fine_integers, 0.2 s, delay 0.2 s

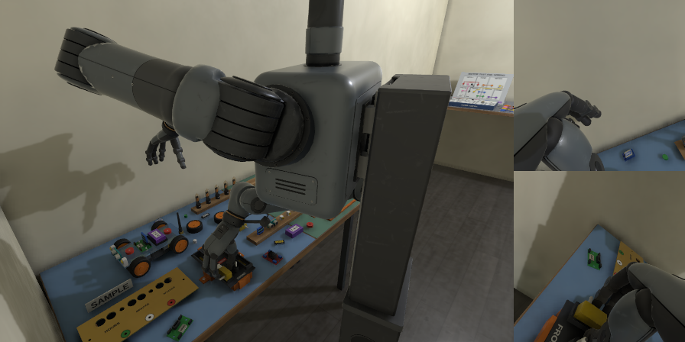R 277 81 49, 0 2 -100, 31 95 2, 23, tips 17 25 123, 25 66 125, 6 64 124, -13 42 57. L 587 -62 267, 0 0 -100, -100 0 0, 96, tips 17 13 122, 29 -106 123, 6 -107 125, -18 -107 121. Base. Camera -131 533 632, 48 -77 -42, -86 -51 -4
27710,8144,4857,-4864,-31031,-311,2338,1650,2511,12346,2521,6565,12458,560,6433,12363,-1347,4213,5738,58745,-6200,26702,-22219,22208,11,9600,1686,1263,12196,2906,-10596,12349,560,-10688,12460,-1799,-10703,12099,0,0,0

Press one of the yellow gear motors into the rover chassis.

27720,8201,5259,-4863,-31025,-323,2744,1649,2518,12346,2586,6795,12461,560,6913,12440,-1323,3996,6618,58758,-6198,26688,-22220,22209,9,9600,1684,1263,12196,2906,-10596,12349,560,-10688,12460,-1799,-10703,12098,-4,0,-3
